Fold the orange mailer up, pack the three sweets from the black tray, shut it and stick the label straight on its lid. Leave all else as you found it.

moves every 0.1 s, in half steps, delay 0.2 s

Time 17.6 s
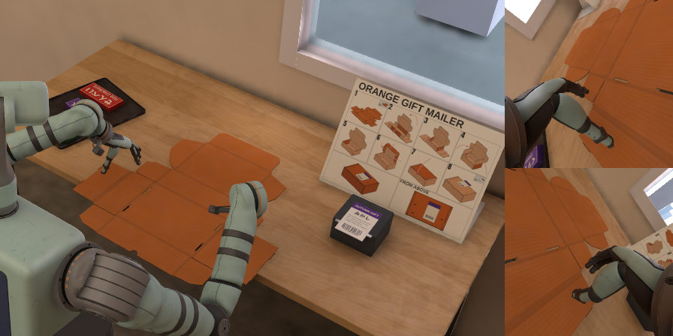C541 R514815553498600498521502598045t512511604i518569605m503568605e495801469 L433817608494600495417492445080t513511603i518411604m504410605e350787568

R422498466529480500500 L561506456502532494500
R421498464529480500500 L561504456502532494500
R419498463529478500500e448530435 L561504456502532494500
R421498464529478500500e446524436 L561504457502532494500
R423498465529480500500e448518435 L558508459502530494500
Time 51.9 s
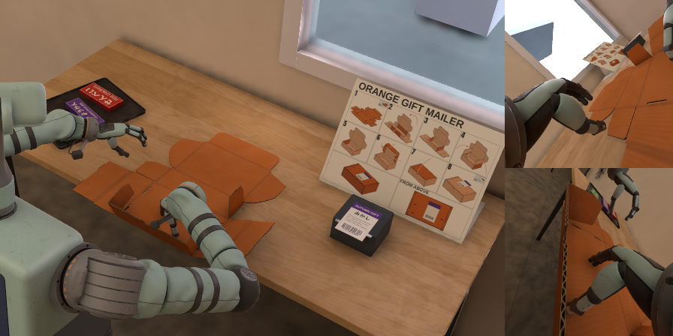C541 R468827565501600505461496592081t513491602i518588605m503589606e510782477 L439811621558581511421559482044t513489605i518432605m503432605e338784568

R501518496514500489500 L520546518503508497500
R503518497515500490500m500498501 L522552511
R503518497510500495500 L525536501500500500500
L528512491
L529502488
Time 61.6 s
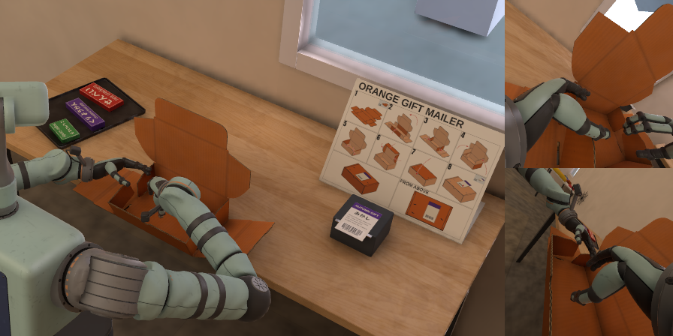C541 R460805561488595529463469588051t512510605i518572605m504573605e515782468 L445807588584503446447483417069t513501605i518416606m505420605e333798554

R487526473522500511500 Lt500514499i500495498m499494501
R497550495513498506500 Lm498488501
R509536513 Li501485498m498487500
R516510524 L500502500500500500500m497491499
R519496528 L500506500507500496500
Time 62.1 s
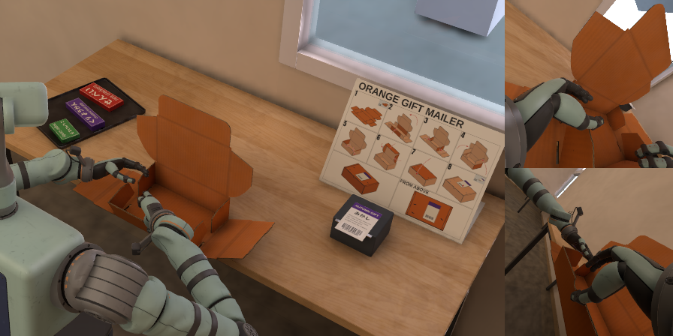C541 R455810553480585549467447578052t513507605i518572605m504572605e510794452 L445807587584503446447483417049t513488606i517427607m505425606e333798554

R519492528 L499512498515500490500
R512494516 L499514498519500487500
L499512496520500487500m496498500
R498496499 L497510495520500487500m496499500
L497510495518500489500m496500500
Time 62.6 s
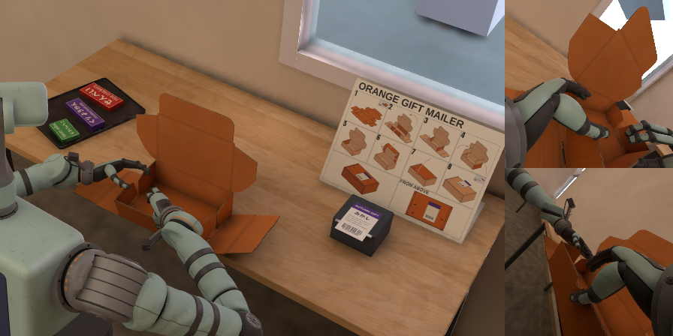C541 R459811560479585549467447578053t513506605i518572605m504572605e512791456 L445809587584503446446496416067t513499605i518421605m505418605e337804547

L499510498511500493500t496497500i500503500m498501500
Lt495493500i500506500m500504500
Lt494490500i500508501m500506500
Lt494496500i500504501
L501502496t494502500i500499500m499504500
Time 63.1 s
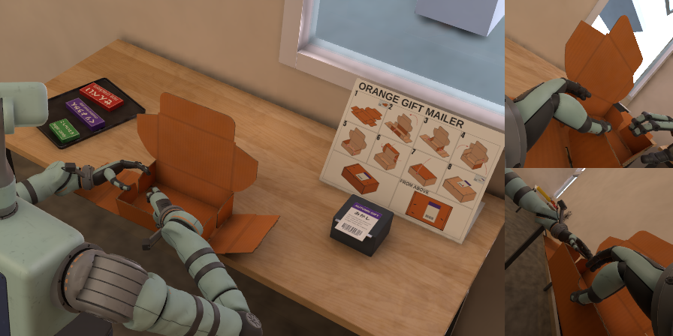C541 R459811560479585549467447578053t513506605i518572605m504572605e512791457 L444810587584503447447512416059t520494605i518424605m504418605e342809541

Li500498500
Re490512497 Lt495506500i500497500
Re471534491 Lt495507500
Re454550486 Lt495507499i500498499m499500500
Re441556487 Lt495507499i500498499
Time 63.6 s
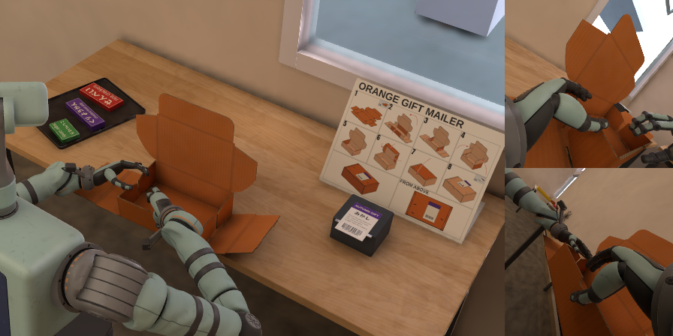C541 R459811560479585549467447578053t513506605i518572605m504572605e511792456 L444811587584503447447512416052t518489605i518426606m505422605e342809541

Re433554488 Lt495507499
Re450538493
Li500499500
R500498500500502500500 Lt494505500
hold
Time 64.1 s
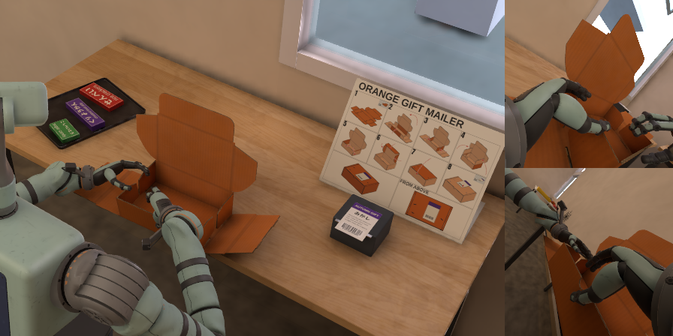C541 R459811560479585549467447578053t513506605i518572605m504572605e497805453 L444810587584503447447512416058t519493605i518423605m505421605e342809541

hold
R501498482
R509498463
R537500446496498499500
R565502436493494496500
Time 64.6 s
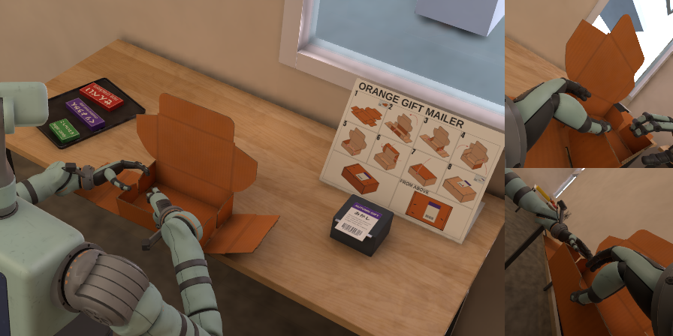C541 R459811558480585549467447578053t513506605i518572605m504572605e496806452 L444810587584503447447512416060t519495605i518423605m505421605e342809541

R578504434491494495500
R581504432490494497500e562436431
R582504435492494498500e553432432
R585506438492492498500e544430438
R589510441496492499500e525444443
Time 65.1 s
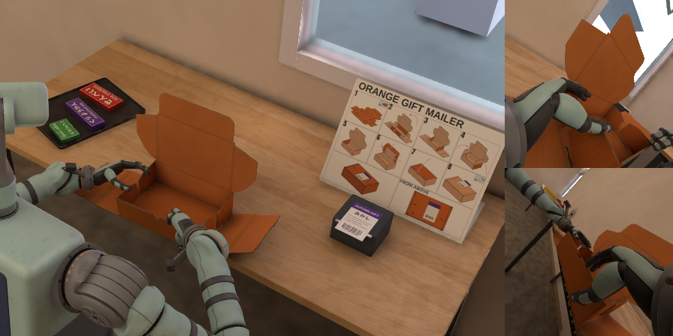C541 R476812541480588543463453580053t513507605i518572605m504572605e510794434 L445810587584503447447512416060t519495605i518423605m505421605e342809541

R592512444502492501500e507468448
R593512448504492501500e494490458
R594512451505490504500
R595512453505490504500
R594514463504490501500
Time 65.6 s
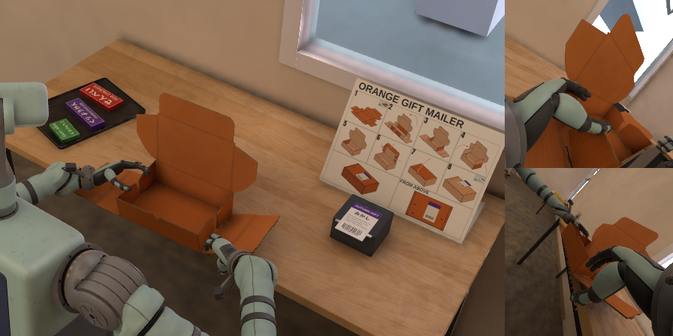C541 R500815525478589540457454578053t513507605i518572605m504572605e515783419 L445810587584503447447512416060t519495605i518423605m505421605e342809541

R589512501502488501500
R581508543502486501500
R566504574500486500500
R547498587498486499500
R512478570499488498500
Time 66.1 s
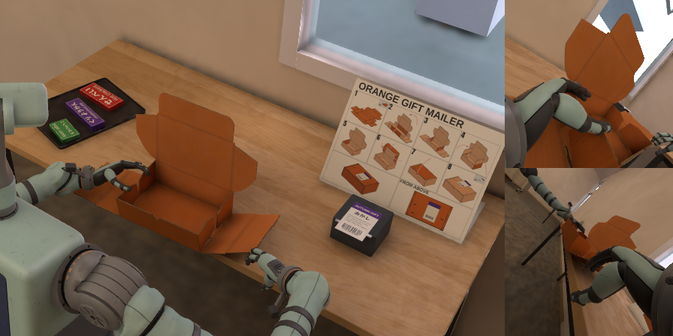C541 R525819522470586541450449570053t513507605i518572605m504572605e517784427 L445810587585503447447512416060t519495605i518423605m505421605e342809541

R479460548501492498500
R467454534501492498500
R463454533501492498500
R461458534501490498500
R461460534500488500500
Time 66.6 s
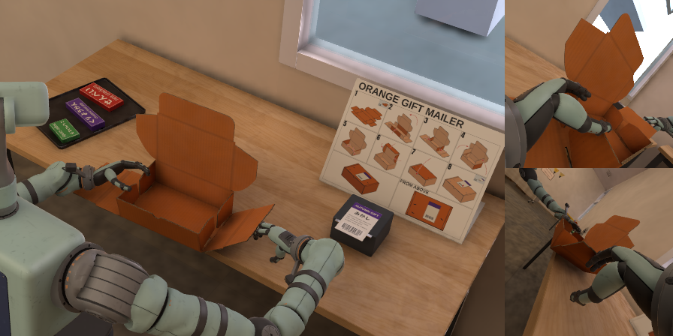C541 R527813538466586537442450564053t513507605i518572605m504572605e520782447 L445810587584503447447512416060t519495605i518423605m505421605e342809541

R459462534500486500500
R455464531500486500500
R452470529500486500500m500501501e500486535
R449476533500486500500e497488539
R449482533500486500500
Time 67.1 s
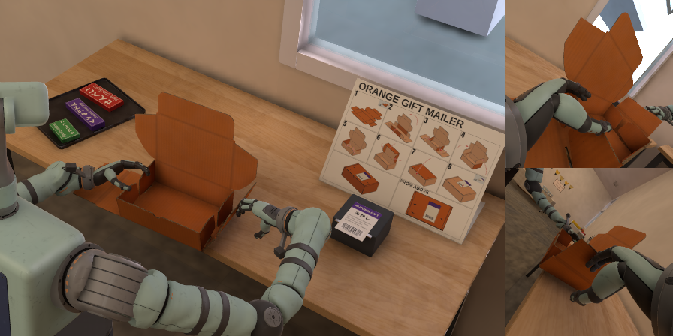C541 R516803548463587533435450557052t513507605i518572605m504571605e521779455 L445810587584503447447512416060t519495605i518423605m505421605e342809541

R447488532500488500500
R445496532500490500500
R445504530500494500500m500502499
R448516526m500501499
R449526524i500503500
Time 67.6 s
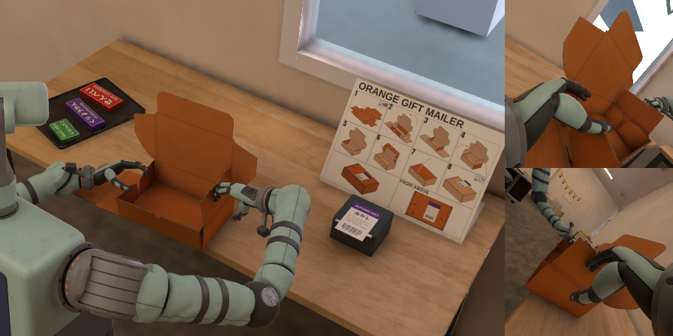C541 R502800557459587528428450549052t513507605i518571605m504572606e519778466 L445810587584503447447512416060t519495605i518423605m505421605e342809541

R456538520i500505500m500499500
R466544515501500498500t500498500i500507500m500502500
R483534509497496491500t500494500i501511500m500505500
R496522505490490485500t501495500i500506500m500506500
R503514503487488480500i500502500m500505500
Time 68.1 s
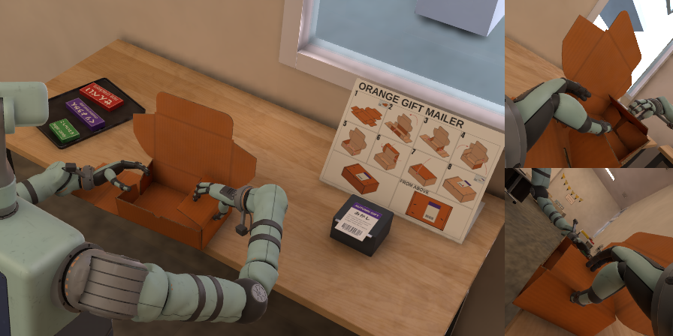C541 R490808563459587528428450548057t512504604i517573605m504573605e513783471 L445810587584503447447512416061t519496605i518423605m505421605e342809541

R504512501488490478500t500503500i500496500m500497501
R502510499489494480500t500505500i500494500
R501510498491498483500t500505500m500495500
R501512498491500481500t500504500m500499500
R503512497489500480500t500507500i500495500m500498499
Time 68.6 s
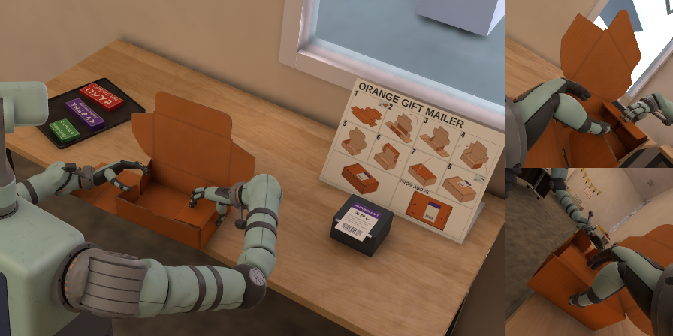C541 R490813563472595515417468545062t513502604i518576605m503578605e513778477 L444810587584503447447512416060t518496605i518423605m505422605e342809541

R503508497489500480500t500507500i500494500m500497500
R503508497489500480500t500506500i500494500m500496500
R503508497489500480500t500505500i500493500m500495500
R503506497491500481500t500505500i500493500m500495500
R503504497492500485500i500493500
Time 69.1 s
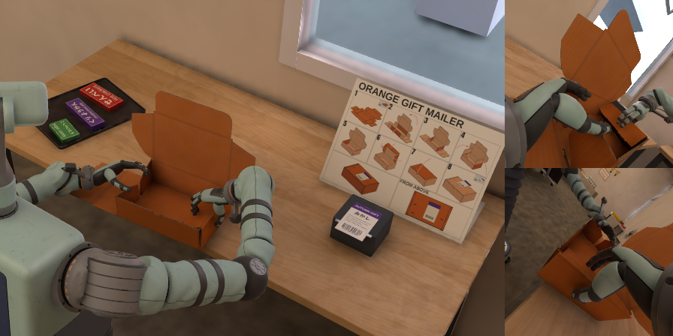C541 R492817563489599506413488547050t513511604i518572605m503574605e514775479 L444810587584503447447512416060t518496605i518423605m505421605e342809541

R504500495493500488500t500504500i500493500m500496500
R506500495495500490500i500493500m500496500
R506500495495500490500t500503500i500493500m500495500
R503498497495500490500t500503499i500493499
R503498497497500491500t500504499i500493499m500496499
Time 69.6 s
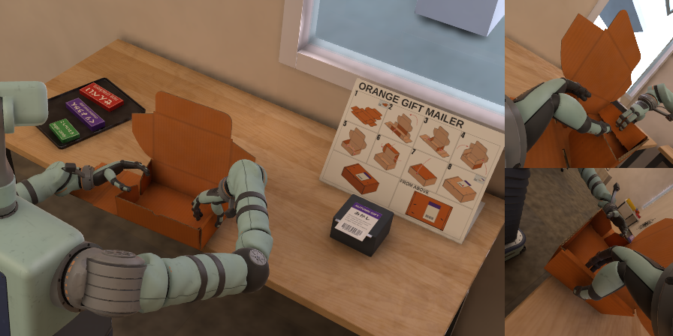C541 R493818562503600499412503548040t513517605i518568605m503570605e514772481 L444810587584503447447512416060t518496605i518423605m505422605e342809541

R508498494500500500500i500493499m500496499
R511496493504500507500t500502500m500496500
R511496493507500512500t500502500i500494500
R511498493507500512500i500494500m500497500
R507504496503500503500t500502500i500494500m500497500
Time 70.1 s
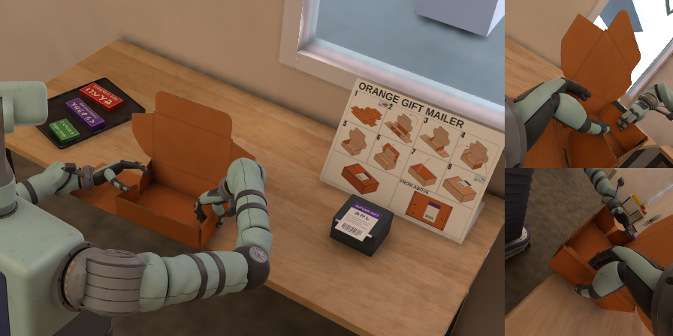C541 R494818561506600497413507548031t513521604i518564605m503566605e514771481 L444810587584503447447512416061t518496605i518423605m505422605e342809541

R503510497497500495500i500494499m500496499
R499512498494500492500t500503499i500494499
R498514499495500490500t500504499i500494499m500497500
R501516498495500490500t500504499i500493499m500497500
R503516497t500503499i499493499e498496508
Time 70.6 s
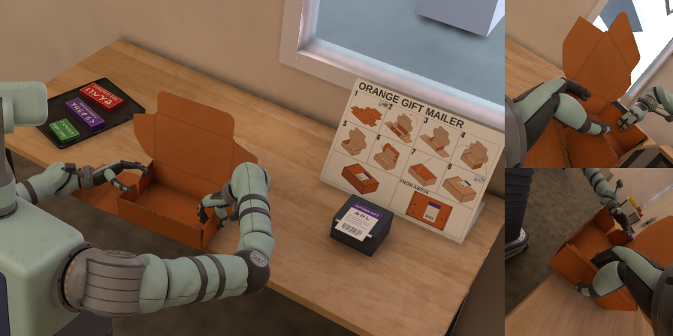C541 R495820561505600498412505548025t513524604i518561605m503562604e514772481 L444810587584503447447512416061t517496605i518423605m505422605e342809541

R505508497505500506500t500503500
R508502494511500518500t500505499m500497500
R510500495513500527500t500506499i500493499
R509498497515500527500t501506498i500491498m500496499
R507496496515500527500t501508498i500488497m500493498
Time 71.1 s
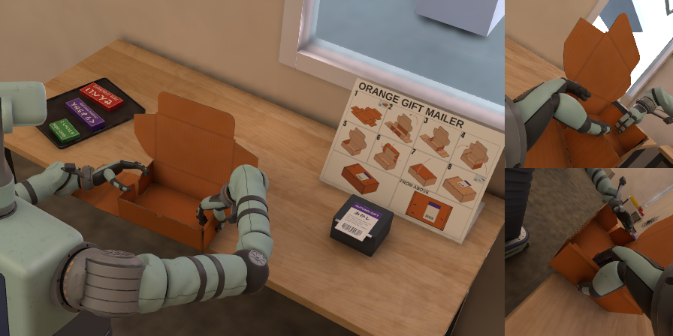C541 R495822561503600500412502548022t513526603i518560605m503561605e514773480 L444810587584503447447512416061t517496605i518423605m506422605e343809541

R506494495515500527500t501508498i499488497
R504494495515500527500t501509497i499487497
R504492495515500527500t501511496m501494498
R503494497509500517500t502513496i500487497m501494498
Rt502514496i500486496m500493498
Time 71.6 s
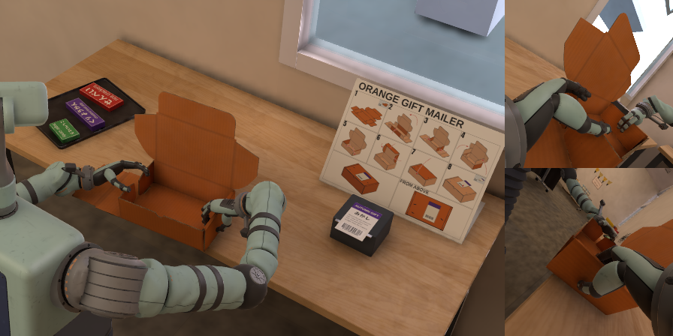C541 R496821560477597513415474546019t513527603i518558605m503559605e513779476 L444810587584503447447512416061t517496605i518423605m506422605e342809541

Ri499485496
Rt502515495i499485495m500492498
R500496500501502502500t502516494i499484495
R501494498505500510500t502518493
R503494497511500520500
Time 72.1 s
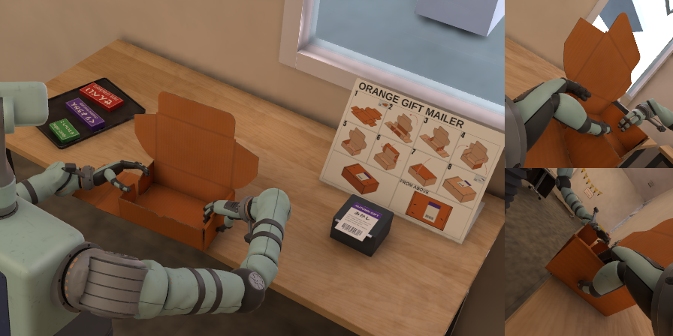C541 R496821560470594516417466545018t513528603i518557606m503559605e512780475 L444810587584503447447512416061t517496605i518423605m506422605e342809541

R503496497509500517500t503519493i499483494m500491497
Rt503519492i499482493m500491496
R498496499501500502500
Rt503521491i500482493m501492496 L499502498
hold
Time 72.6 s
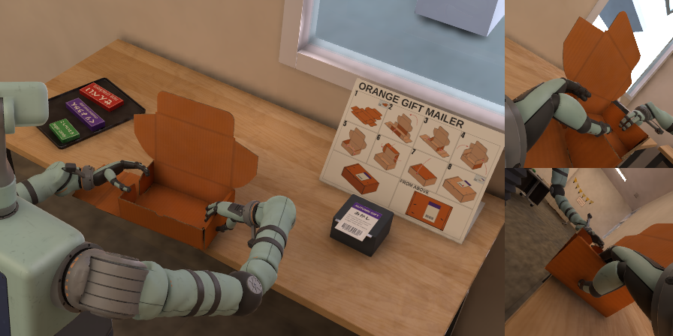C541 R496821560461590522421456543015t513529603i517556605m503557605e511782475 L444810587584503447447512416061t517496605i518423605m506422605e342809541

Rt503522490i499482493m500492497
Rt503523489m500492497
R496498499499500496500t503524488i498482493
R496500501492500485500
R494502500488500478500t504525487i499481492m500491496
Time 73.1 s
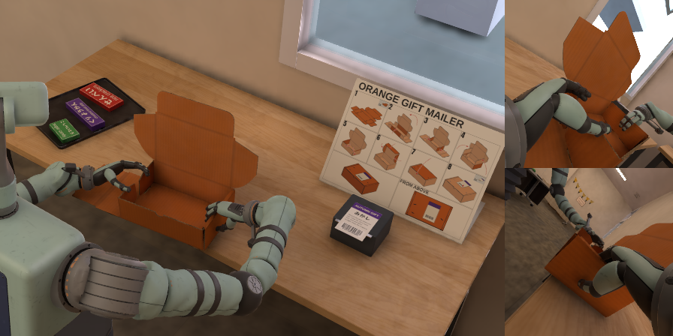C541 R496821560461590521421456543013t513530602i518554605m503556604e511782475 L444810587584503447447512416061t517496605i518423605m506422605e342809541

R493502502487500475500t504526487i500480492
R493502502485500473500t505529485i500477490m500489496
R493506502485500473500t505530484
R494510500485500473500t505532482m501490497
R494514498483500472500t505534481
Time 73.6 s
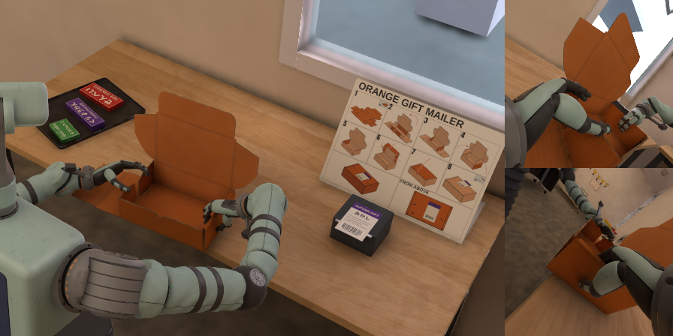C541 R496822560480597511415477547012t513529603i519553604m503554603e513778476 L444810587584503447447512416061t517496605i518423605m506422605e342809541

R494516498483500472500t505535479
R494518500484498470500
R496512501492498483500t505533480i495482492m500493499
R499510498502500507500
R503508497510500522500t505532481i496481491m500492497
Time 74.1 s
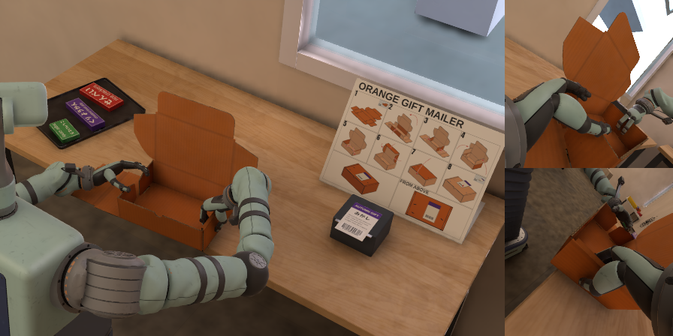C541 R496823561506600497413507548003t514532602i522547603m504549602e514772481 L444810587584503447447512416061t517497605i518423605m506422605e342809541

R505506497515500527500i498480489
R504504499515500527500
R504504499515500527500
R502502499515500527500i498479489m501490495
R501498496515500527500
